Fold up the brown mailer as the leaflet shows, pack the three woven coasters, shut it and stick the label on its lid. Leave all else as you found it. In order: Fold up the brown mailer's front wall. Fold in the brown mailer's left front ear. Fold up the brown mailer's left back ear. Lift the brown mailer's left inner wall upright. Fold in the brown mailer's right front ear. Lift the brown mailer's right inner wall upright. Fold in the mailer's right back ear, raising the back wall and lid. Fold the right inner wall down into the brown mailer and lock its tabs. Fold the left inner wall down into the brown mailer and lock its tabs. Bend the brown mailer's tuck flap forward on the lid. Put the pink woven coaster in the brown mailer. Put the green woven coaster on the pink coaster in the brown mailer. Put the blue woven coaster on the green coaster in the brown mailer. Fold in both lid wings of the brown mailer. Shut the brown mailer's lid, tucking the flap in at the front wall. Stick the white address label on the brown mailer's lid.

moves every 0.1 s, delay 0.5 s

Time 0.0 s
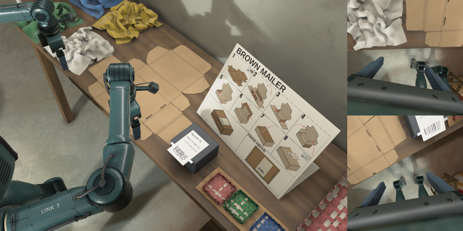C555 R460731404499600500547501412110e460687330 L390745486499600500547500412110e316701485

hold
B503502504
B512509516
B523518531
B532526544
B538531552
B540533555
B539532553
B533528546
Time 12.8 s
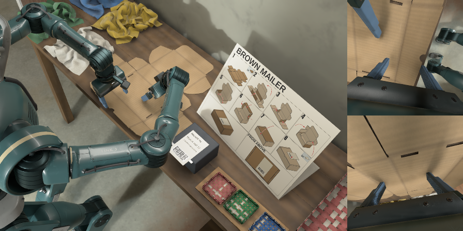C555 R477771470461581543426500433109e481719375 L441768458507600505425509434083e377708500

L509496508
hold
hold
hold
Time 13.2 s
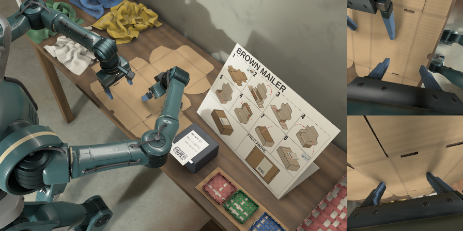C555 R477771470461581543426500433109e482719375 L446761463509599506426511434080e377704499

L505499504501500495488
L509499508502500490476
L511503510504499488500
L511510511507499489475
L510515509507499491500
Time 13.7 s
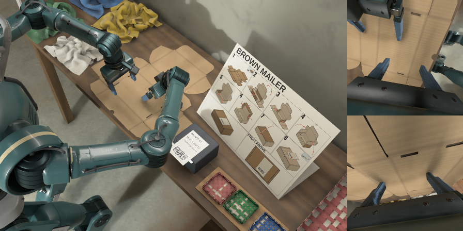C555 R477771470461581543426500433109e482719375 L449760465509599506426511434080e378703498

L508517507505499494500
L507517507504500496500
L507515506503500496500
L504510504
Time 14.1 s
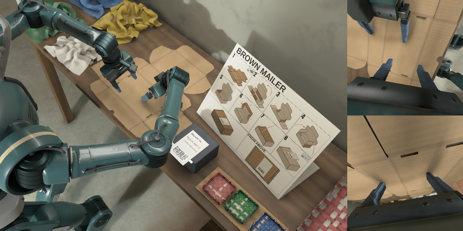C555 R477771470461581543426500433109e482719375 L452759468521597510428522434062e376703500

L500502500500500500500
L493484494496500505500
L485468487492501510485
Re499504501 L475467480489501513500e497481503
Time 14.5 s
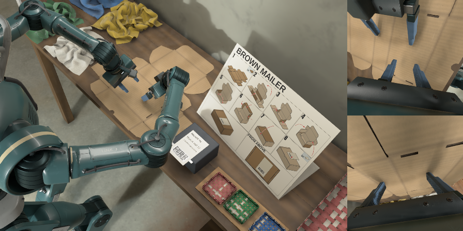C555 R477771470461581543426500433109e482719375 L455766471530594518431535436046e375706501

Re499504501 L466476478488501512460e492487506
L460484489490501507500e478495514
L457489503493501501500e462500522
L457493515496500496500e451499524
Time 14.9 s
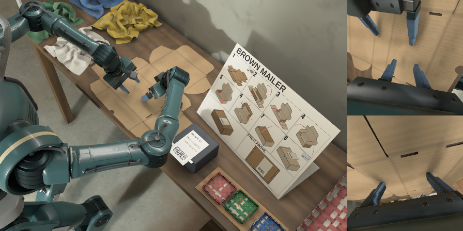C555 R477771470461581543426500433109e482719375 L455765471530594518431534436046e375706501

L459495521498499493500e445500522
L460495523499499492500
L462494522499499493500
L476497514499500496500
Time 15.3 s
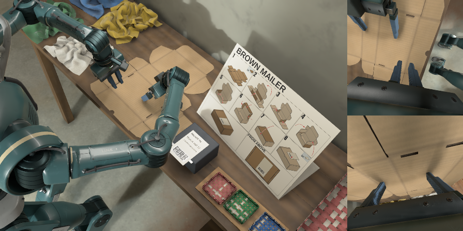C555 R477771470461581543426500433109e482718375 L441754463516599503427514433014e371701504

hold
L501501501500500500500
hold
hold
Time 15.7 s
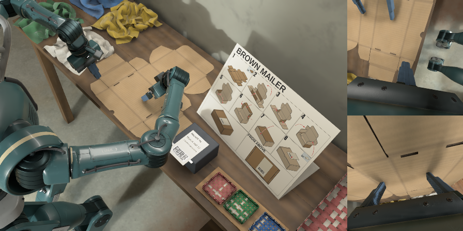C555 R477771470461581543426500433109e482719375 L424751471525597499429518432000e348701513

R497515498500499497500 L513509488501500503540
R496516498501499496500 L524517476503501506540
L529521470505501508540
L528520471505500507532
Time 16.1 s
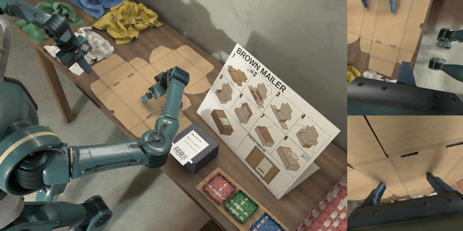C555 R477771470461581543426500433109e482719375 L417749474529596499429521432000e338702515

R497517499500499497500 L528520471505501507500
L526522473504501506500
L519531480503501504500e534510479
L511538489501500502500e518516487
